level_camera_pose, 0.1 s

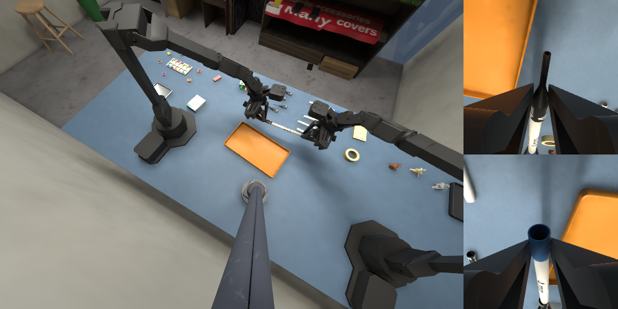R 288 544 295, -42 88 23, -44 2 -90, 13. L 137 547 372, 45 86 -25, 42 4 91, 11. Camera 642, 0 93 36, 100 0 0
R572636324458588523456502410013 L534637343545586475542504591011

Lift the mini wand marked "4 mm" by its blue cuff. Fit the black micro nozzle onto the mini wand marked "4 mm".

R572636324458588523456502410009 L534637343545586475542504591006
